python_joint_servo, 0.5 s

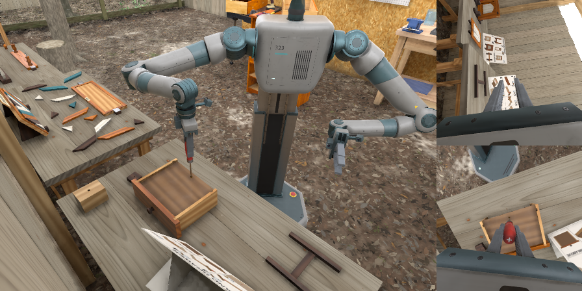R joints 45 71 -44 130 -99 100 -60, 432 -396 222, 0 -1 -100, 92 38 0, 27. L joints 31 52 -96 138 115 79 6, 478 168 214, 98 -22 0, 0 1 100, 30. Torso joints 828. Base. Camera 1260 -222 911, -78 -6 -62, -7 100 0
right.servo_j([0.790, 1.242, -0.777, 2.265, -1.732, 1.750, -1.048])
right.gripper.move(0.027)
left.servo_j([0.549, 0.908, -1.678, 2.410, 2.013, 1.378, 0.101])
left.gripper.move(0.030)
torso.move(0.828)
base.move(0.000, 0.000, 0.000)

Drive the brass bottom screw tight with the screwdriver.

right.servo_j([0.797, 1.250, -0.801, 2.266, -1.738, 1.729, -1.261])
right.gripper.move(0.017)
left.servo_j([0.549, 0.907, -1.678, 2.407, 2.013, 1.378, 0.102])
torso.move(0.829)
